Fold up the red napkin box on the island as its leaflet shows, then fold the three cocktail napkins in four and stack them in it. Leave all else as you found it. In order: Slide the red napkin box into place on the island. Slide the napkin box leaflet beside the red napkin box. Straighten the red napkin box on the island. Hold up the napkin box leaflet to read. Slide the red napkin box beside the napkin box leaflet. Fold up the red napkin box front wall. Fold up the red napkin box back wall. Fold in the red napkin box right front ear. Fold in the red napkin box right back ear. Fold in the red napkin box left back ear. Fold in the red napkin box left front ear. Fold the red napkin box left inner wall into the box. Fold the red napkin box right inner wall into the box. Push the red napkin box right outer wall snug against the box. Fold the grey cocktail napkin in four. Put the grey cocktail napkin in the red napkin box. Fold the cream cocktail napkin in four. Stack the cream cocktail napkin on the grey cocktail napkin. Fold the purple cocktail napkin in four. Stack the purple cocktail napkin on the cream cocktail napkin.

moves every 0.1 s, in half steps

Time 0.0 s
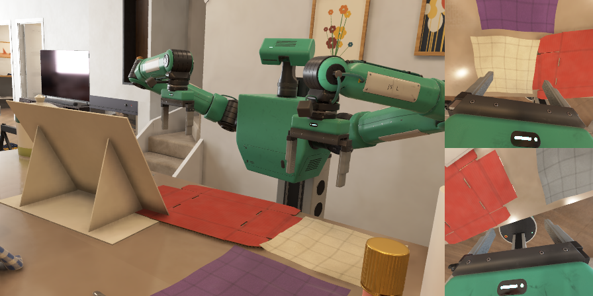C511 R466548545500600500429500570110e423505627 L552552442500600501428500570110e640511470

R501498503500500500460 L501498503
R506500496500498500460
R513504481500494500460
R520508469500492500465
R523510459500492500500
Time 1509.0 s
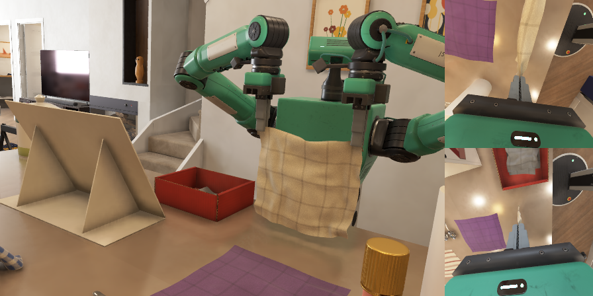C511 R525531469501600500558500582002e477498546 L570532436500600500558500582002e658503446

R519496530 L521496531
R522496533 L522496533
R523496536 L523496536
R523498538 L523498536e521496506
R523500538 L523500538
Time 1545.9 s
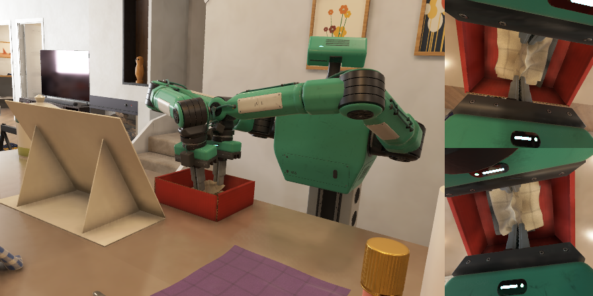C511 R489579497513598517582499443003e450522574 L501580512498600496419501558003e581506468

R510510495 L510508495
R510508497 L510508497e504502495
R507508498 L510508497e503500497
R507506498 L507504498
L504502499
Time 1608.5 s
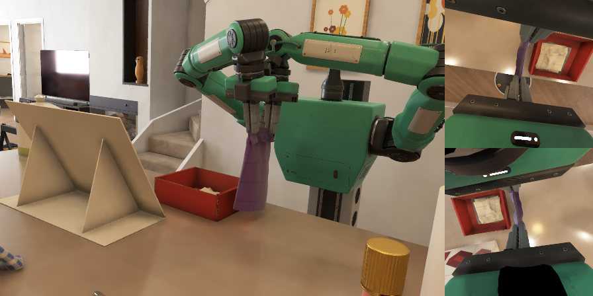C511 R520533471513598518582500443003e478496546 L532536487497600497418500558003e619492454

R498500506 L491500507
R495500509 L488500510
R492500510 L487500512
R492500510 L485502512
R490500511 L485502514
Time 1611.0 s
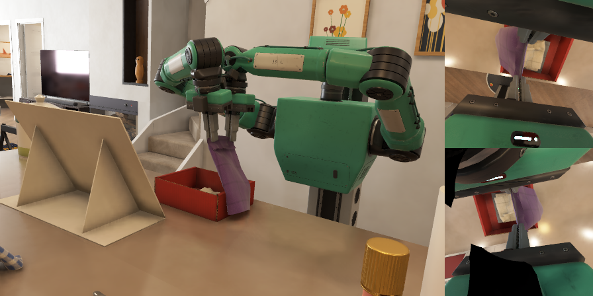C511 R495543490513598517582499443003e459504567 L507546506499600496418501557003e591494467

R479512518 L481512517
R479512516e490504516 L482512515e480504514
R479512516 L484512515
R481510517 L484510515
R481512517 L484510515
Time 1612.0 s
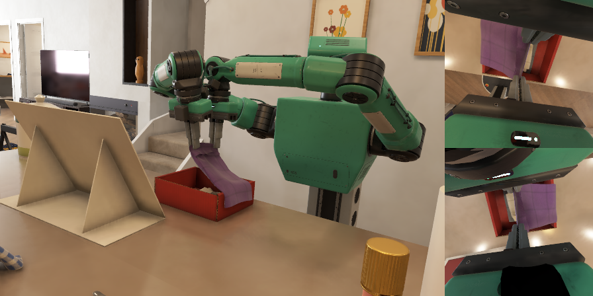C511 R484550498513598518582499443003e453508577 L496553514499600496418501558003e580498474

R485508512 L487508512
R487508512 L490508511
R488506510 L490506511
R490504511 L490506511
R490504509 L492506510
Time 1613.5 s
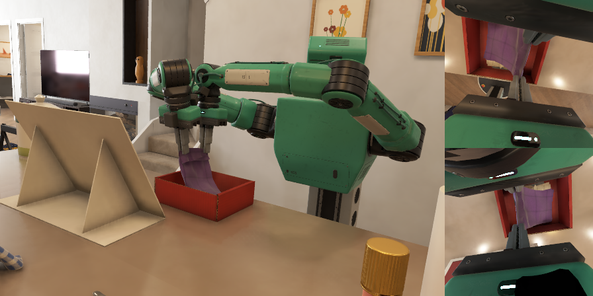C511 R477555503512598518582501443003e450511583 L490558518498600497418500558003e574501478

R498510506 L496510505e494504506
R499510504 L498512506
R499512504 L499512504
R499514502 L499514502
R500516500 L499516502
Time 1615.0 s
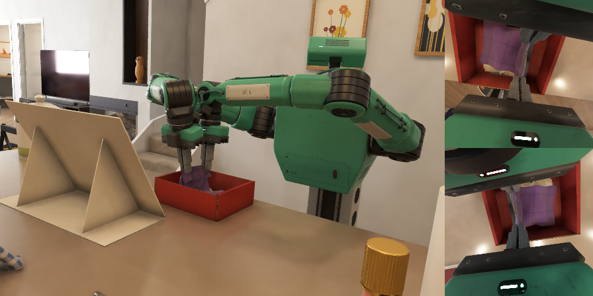C511 R480568500512598518582501443003e449516580 L492570516497600496418500558003e575506474

R519510488 L519506488e513496488
R519510488 L519508490e511502487
R517510489 L517508489
R517512489 L517510489
R515512488 L517510489
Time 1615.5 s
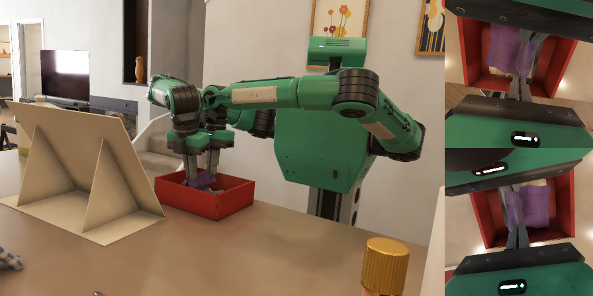C511 R484571497512598518582501443003e450517576 L496572513497600496418500558003e578506471

R514512490 L514510490
R514512490 L514510490
R513512492 L513510492
R513512492 L513510492
R511512493 L513512492
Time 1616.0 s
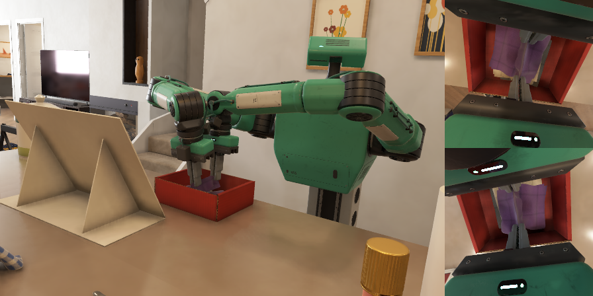C511 R487575494512598518582500443003e451518573 L499576510497600496418500558003e581507468

R511512493 L513512494
R511510493 L511510493
R511510493 L510508495
R510510495 L510508495
R508510496 L510508495
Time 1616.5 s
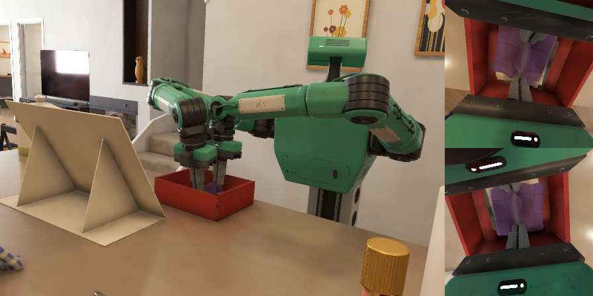C511 R489578493512598518582501443003e452520570 L501579508497600496418500558003e583509466

R508508496 L508508494
R508506496 L508506496
hold
hold
hold
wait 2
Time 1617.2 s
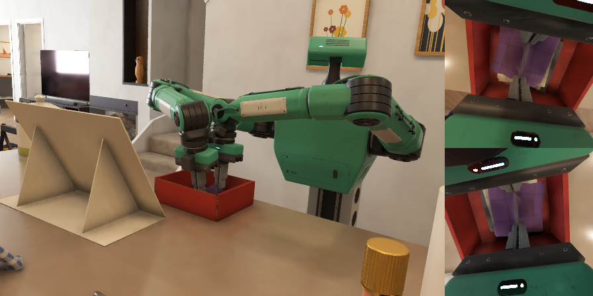C511 R490580492512598518582500443003e452520569 L502580508497600496418500557003e583509465

R505498498 L505498498
L507498498
hold
hold
hold
R504494499 L504494499
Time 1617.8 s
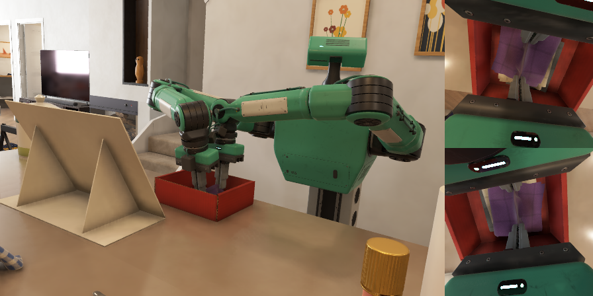C511 R490580492512598518582500443003e452520569 L503580507497600496418500558003e584509464

R507490498498502499500 L505492498
R510488497 L508490496
R510490497 L510490495
R510494497 L510492495
R510498497 L510498495
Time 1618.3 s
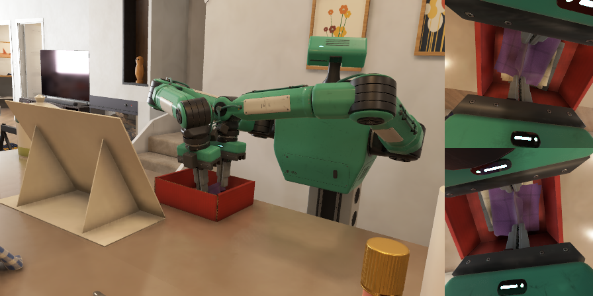C511 R492578491513598517581500442003e453520568 L504578506497600496418500558003e585509463

R507504498 L507506498
R502510501 L503512499500502500500e498504499
R499512502 L499514502
R499512504 L499514504
R499514504 L499514504
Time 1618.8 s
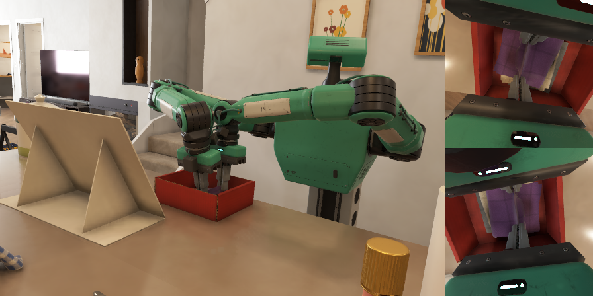C511 R492581491513598517581500442003e452521568 L504582506498600497419500558003e585509463

R499514504 L499512504
R499512504 L499512504
R499512504 L499512504
R499512504 L499512504
R499510502 L501510503
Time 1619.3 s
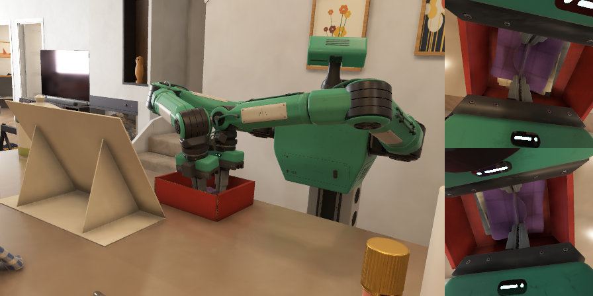C511 R491585492513598517581500442003e452523569 L503585507498600496419500558003e583512464

R502508501 L502508501
R502506501 L502508501
R502504501
hold
hold
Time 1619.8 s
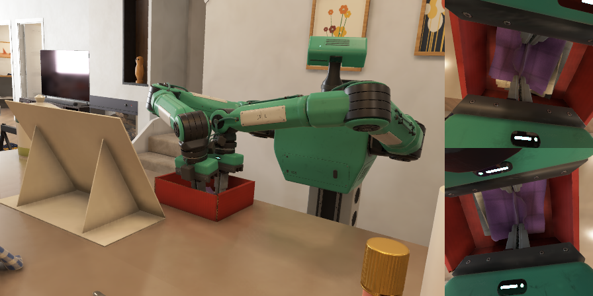C511 R490587492513598517581500442003e451524569 L503587507497600496419500558003e583513464

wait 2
R504500501 L504500501
R504502501 L504502501
hold
R504500499501500503510 L504500499500500500506
R505498498501500503507 L505500498
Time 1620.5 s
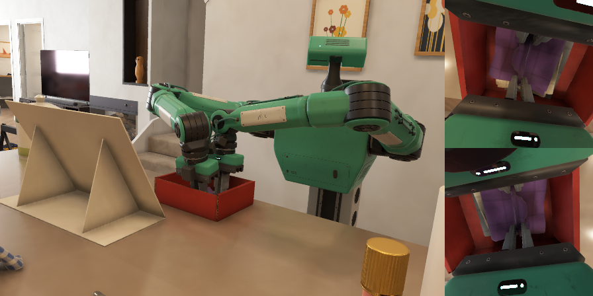C511 R491587492512598518581501442012e452524569 L503588507497600496419500558009e583513463

R508498496 L508500496500500500506
R508498496498500499505 L508498494
R508498496498500499511 L508498496500500500506
R508496496500500500500 L510500497
R510496497500500500504 L510500497500500500506
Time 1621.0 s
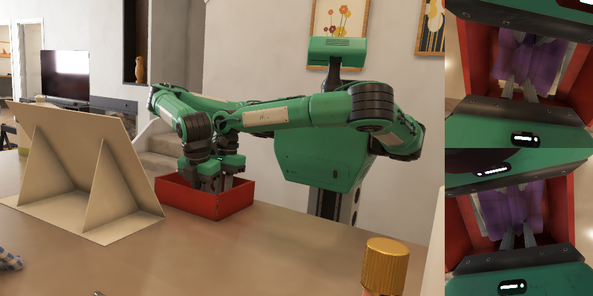C511 R492587491512598517581500442025e452524567 L504588506498600496419500558027e584513462

R510498497 L510498495
R508500496500500500506 L508498496499500502506
R508500496 L508498496
R507502498500500500505 L508500496500500500506
R507502498 L508500496
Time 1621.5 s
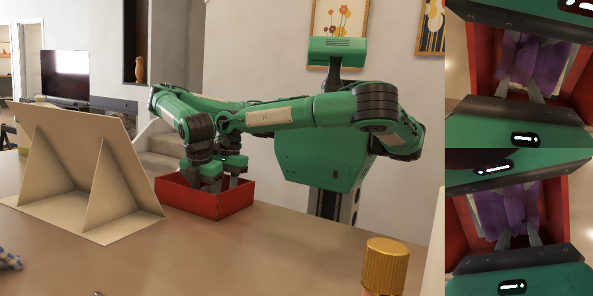C511 R493587490513598517581500442036e453524566 L506588505497600496419500558039e586512461

R507502498500500500505 L510500497500500500506
R507502498 L510498497
R509502499500500500505 L508498496500500500506
R509502499 L508498494
R507502498 L508498496
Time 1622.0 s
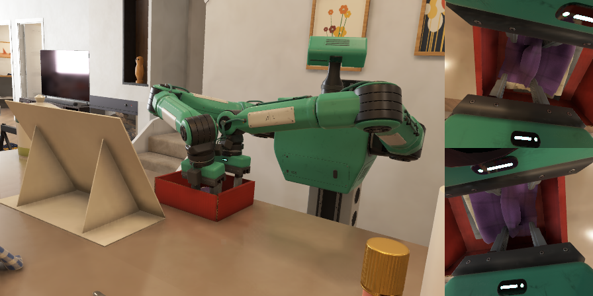C511 R495588489513598517581500442046e453524565 L508588504497600496419500558051e587512460

R504500499499500502497
hold
R504500499500500500500
hold
hold
R502500501
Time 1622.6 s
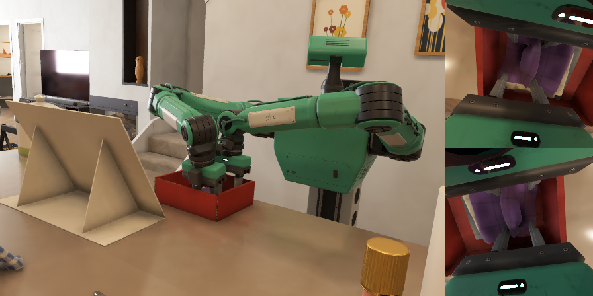C511 R495588489512598518581500442043e453524565 L508587504497600496419500558051e588512460

R502500501500500500503
hold
hold
R502500501500500500497
hold
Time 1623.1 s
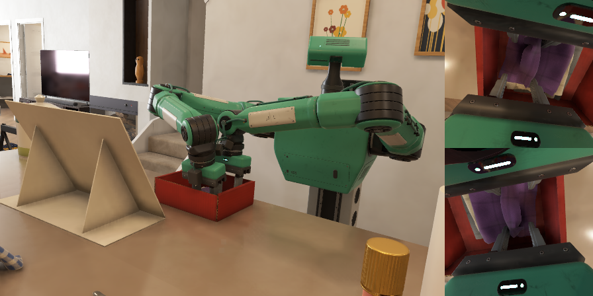C511 R495588489512598518581500442043e453524565 L508587504497600496419500558051e588512460

R504496501 L502494501
R504492501 L502488501
R503482499 L504480501
R501472498 L504472501
R503460499500500500503 L504462501
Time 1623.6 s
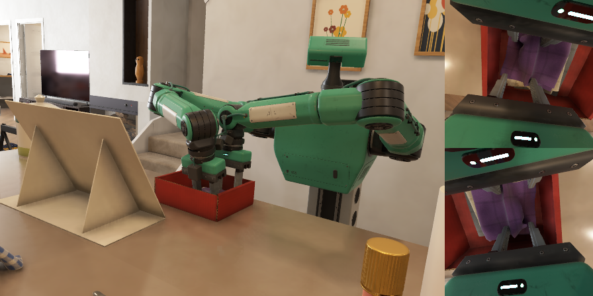C511 R495584489512598518581500442043e454523565 L508583504497600497419500558051e588511460

R503450499 L504450499
R501438498 L503440499
R501432498 L502432501e507470509
R501432498 L504434501e507468511
R501436498 L504434501
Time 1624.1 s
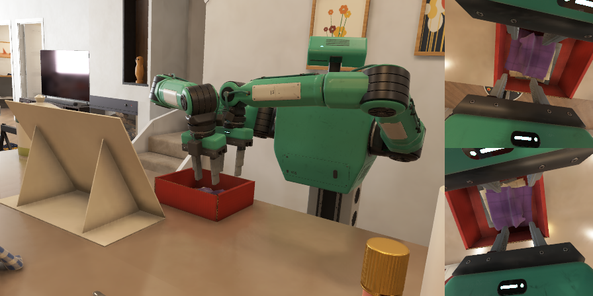C511 R494568488512598518581500442046e455516565 L508567504497600496419500558051e591503462

R501444498 L502444501
R501452498 L502452501
R503464499 L502466501
L504482501
R502496501
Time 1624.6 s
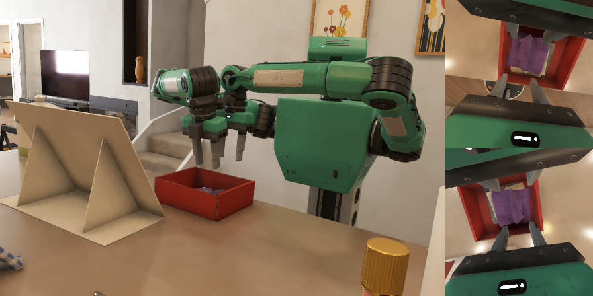C511 R494559488512598518581500442046e457512565 L508558504497600497419500558051e592499463

hold
hold
hold
L501504503500500500475
L499510502
L495518502
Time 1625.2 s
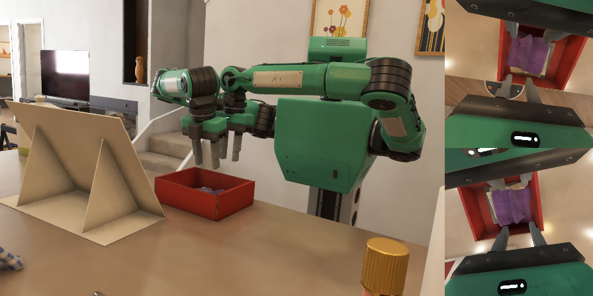C511 R494559488512598518581500442046e457512565 L507559504497600497419500558026e591500463

L494522504
L494528506
L494532504
L495534502e489516500
L495536502e489516500
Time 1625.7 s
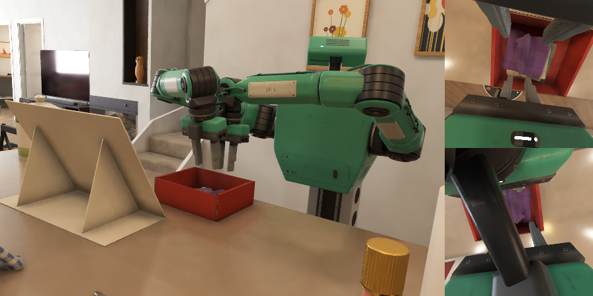C511 R494559487512598518581500442046e457512565 L505567505497600497419500558026e588504463

L494540504e487520500
L496540505
L499540504
L499540502
L499538502
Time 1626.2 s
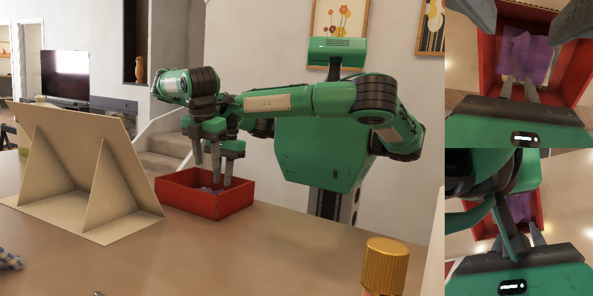C511 R494559487512598518581500442046e457512565 L503578505497600497419500558026e585509463

L500534500
L502528501
L504526501
L504520501
L502514501
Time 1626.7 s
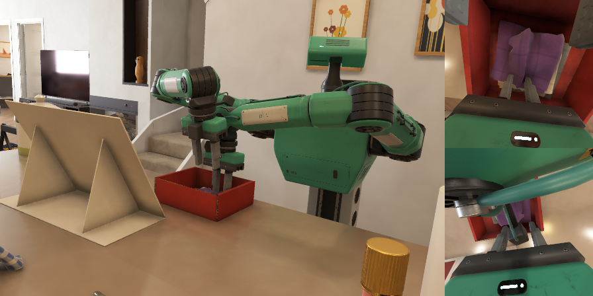C511 R494559487512598518581500442046e457512565 L503586506497600496419500558026e584513463

hold
hold
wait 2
L503500499
L503502499
hold
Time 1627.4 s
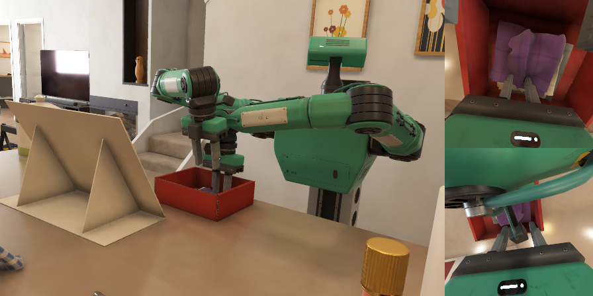C511 R494559488512598518581500442046e457512565 L503587505497600497419500558026e584514462

L504502501
hold
L502502501
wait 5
L504502499500500500505
L505502498
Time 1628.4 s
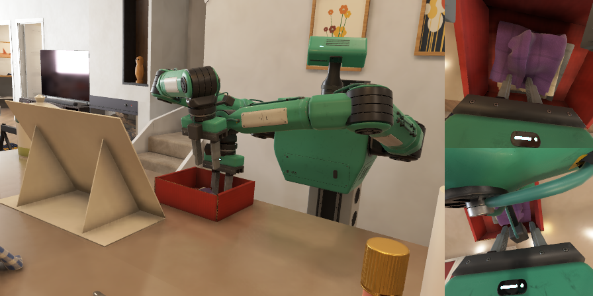C511 R494559488512598518581500442046e457512565 L503588505497600497419500558031e584514462

L508502496500500500505
L508502496
L508502496500500500506
L508502496
L507502498500500500505
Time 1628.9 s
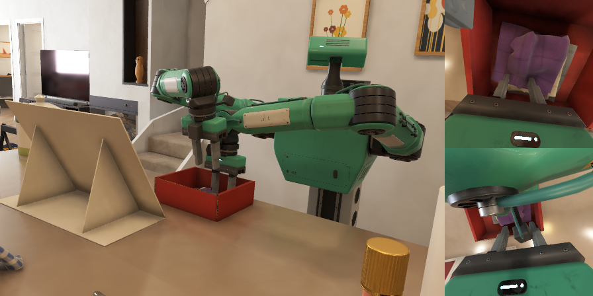C511 R494559488512598518581500442046e457512565 L504588504497600497419500558046e585514461

L507502498
L508502496500500500505
L510502497
L507502498500500500505
L508502496
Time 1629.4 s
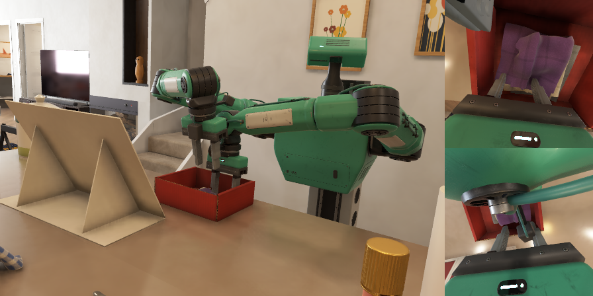C511 R494559487512598518581500442046e457512565 L506588504497600497419499558056e586514460

L508502496498500499504
L508502496
hold
hold
L504502499
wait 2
L504492501500500500500
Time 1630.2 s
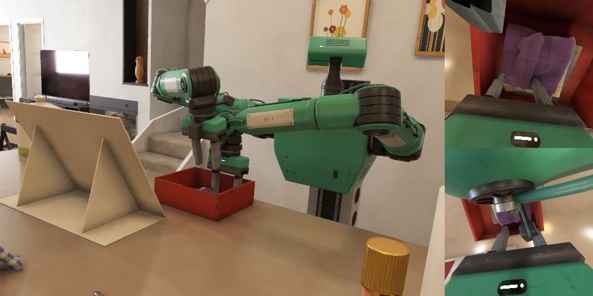C511 R494559488512598518581500442046e457512565 L506588503497600497419499558060e587514460

L504484499
L504476499
L504468501498500499466
L504470501
L501476503
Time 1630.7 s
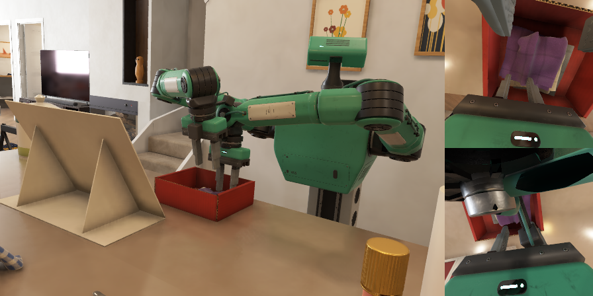C511 R494559488512598518581500442046e457512565 L507582503497600496419500558026e588511460

L497476501
L495474502
L490476503
L485482505
L485488505
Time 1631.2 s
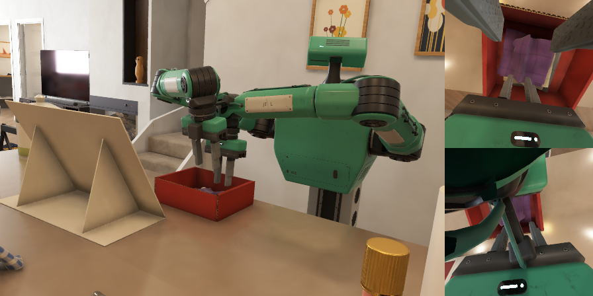C511 R494559488512598518581500442046e457512565 L503576504497600496419500558026e586510462

L487494506
L492498504
hold
hold
hold
R503498499 L504504499
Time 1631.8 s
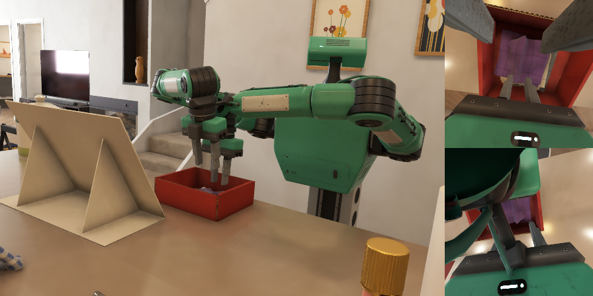C511 R494559487512598518581500442046e457512565 L502576504497600496419500558026e585510463

R501498496 L503510497
R499498496 L504516495e499508497
R498498495 L504522495e499508497
R498498495 L505524498
R499498496 L503524497
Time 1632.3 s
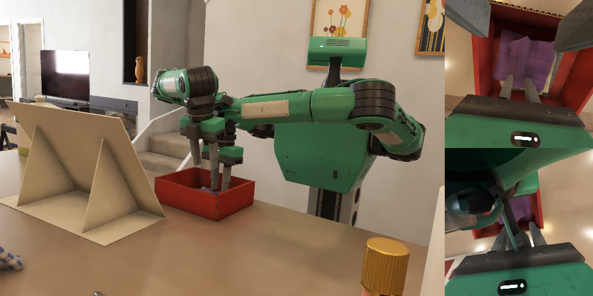C511 R493559486512598518581500442046e457512564 L502582503497600496419500558026e585511463

R499498496 L503518499
R499498496 L503514499
hold
hold
hold
L504498501500500500490
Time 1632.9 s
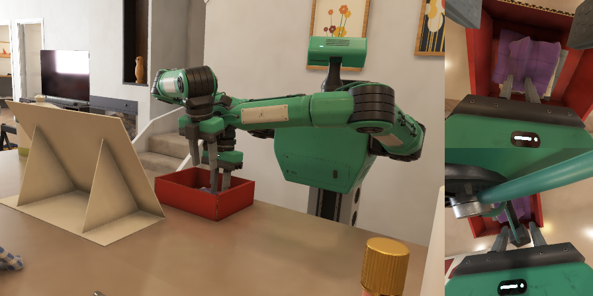C511 R492559485512598518581500442046e457512564 L502584503497600496419500558026e584513462

L504498501500500500490
L502498501500500500490
hold
hold
hold
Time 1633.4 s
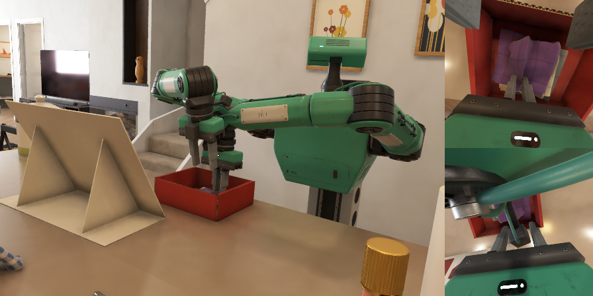C511 R492559485512598518581500442046e457512564 L502584503497600496419500558013e584513462

L504498501500500500493
hold
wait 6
L503498499
L505498498
L508498496
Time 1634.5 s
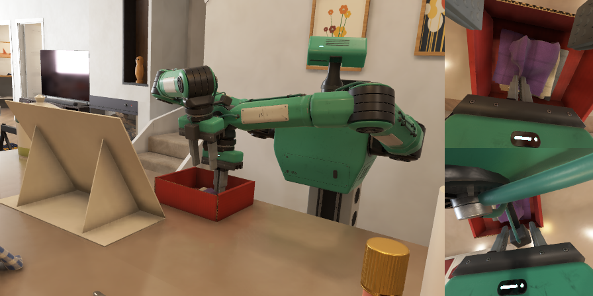C511 R492559485512598518581500442046e457512564 L502584503498600496419500558004e584513462

L508496496
L510496497
L510496497
L510496497
L510496497
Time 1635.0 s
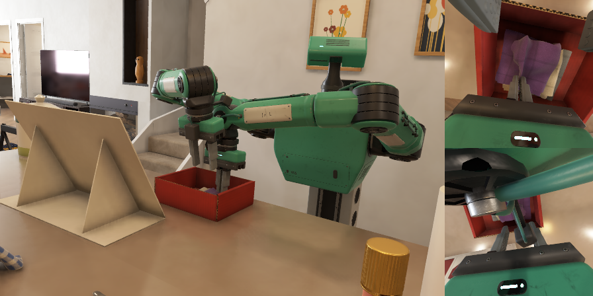C511 R492559485512598518581500442046e457512564 L504584502498600496419500558004e586513461

hold
L505498498
hold
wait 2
L504498499
hold
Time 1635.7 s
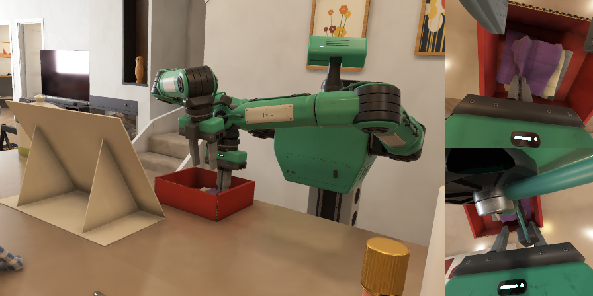C511 R492559485512598518581500442046e457512564 L505584501498600496419500558004e587513460

L508498496
L510496495
L510496495
L510498497
L512500496
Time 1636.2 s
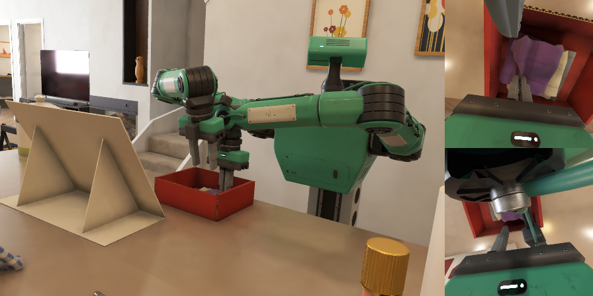C511 R492559485512598518581500442046e457512564 L506584500497600496419500558004e588513459

L513500494
L510500495
L508500496
hold
hold
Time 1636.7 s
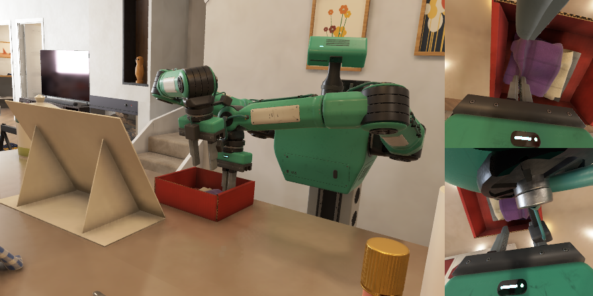C511 R492559485512598518581500442046e457512564 L508584499498600496419500558004e590513458

hold
L502498501500500500506
L502500501500500500513
hold
L504500501499500502507
L502500501
